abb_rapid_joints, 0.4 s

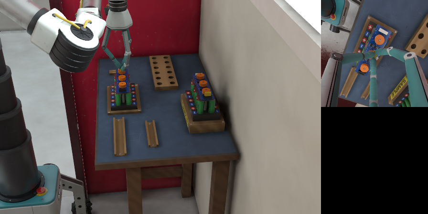R joints 55 29 -77 121 61 -101 91, 436 -15 128, 0 0 -100, 100 -8 0, 7, tips 0 -6 198, 11 3 199, -12 4 199. Torso joints 455. Camera 410 -1320 804, 10 83 -55, 99 -12 -1
MoveAbsJ [55.3,28.6,-77.2,121.2,60.8,-100.7,91.0], vmax, fine, tool0;
g_MoveTo 7.4;
Set_thumb [0.0,-6.1,197.6];
Set_index [11.3,2.5,199.5];
Set_middle [-12.1,3.6,199.3];
Set_torso [455.1];

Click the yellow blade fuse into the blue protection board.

MoveAbsJ [52.2,35.5,-73.9,126.1,60.6,-101.1,130.5], vmax, fine, tool0;
g_MoveTo 0.0;
Set_thumb [0.0,-5.9,197.5];
Set_index [2.5,1.2,197.0];
Set_middle [-3.3,1.6,196.8];
